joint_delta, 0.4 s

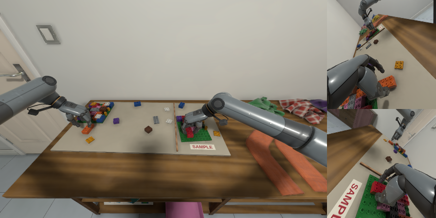R joints 55 65 -51 109 102 -62 -35, 545 -114 48, 1 2 -100, 12 99 2, 14, tips 16 26 123, 25 69 125, 6 45 63, -13 42 57. L joints 50 82 -46 72 127 -84 -81, 550 452 65, 0 0 -100, -17 99 0, 26, tips 16 -17 123, 26 -76 125, 6 -44 75, -13 -40 66. Torso joints 536. Base. Head 3 38. Camera 136 4 505, 79 4 -61, 5 -100 0

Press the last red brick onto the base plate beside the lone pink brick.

R497496497496497503496486t501507499i499492498m500500500r500500500 L500500500500500500500501t500500500i500500500m500500500r500500499 B500500500
